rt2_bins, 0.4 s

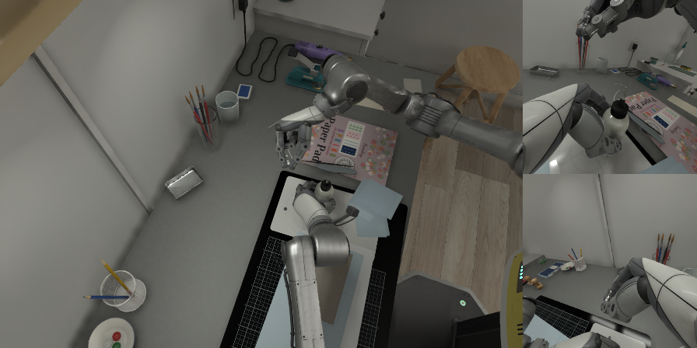R 657 -146 211, -11 68 -73, 99 13 -3, 0, tips 17 39 134, 19 55 135, 7 49 67, -11 46 60. L 556 -169 65, -23 -69 -68, -95 31 0, 42, tips 13 -19 134, 24 -76 136, 7 -77 135, -11 -71 131. Camera 556 290 964, 17 -45 -88, -94 -35 0

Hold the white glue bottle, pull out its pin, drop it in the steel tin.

0 181 141 125 124 128 71 254 128 128 128 128 128 128 128 128 128 128 128 128 128 128 127 128 128 148 189 128 128 128 128 128 128 128 128 128 128 128 128
